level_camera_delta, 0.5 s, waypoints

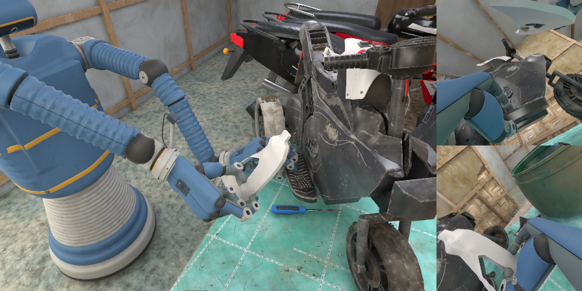R 47 534 502, 85 41 34, 24 27 -93, 22, tips 29 41 176, 31 106 178, 11 72 101, -19 69 90. L 200 655 698, 91 30 -27, -29 95 8, 18, tips 26 -51 198, 37 -93 197, 8 -95 198, -22 -94 193. Camera 783, -5 60 80, 100 8 0

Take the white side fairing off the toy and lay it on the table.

R475536473471471520485t502520493i503480492m500500500r500500500 L502498460500502501487t501496499i500501500m500500500r500500500
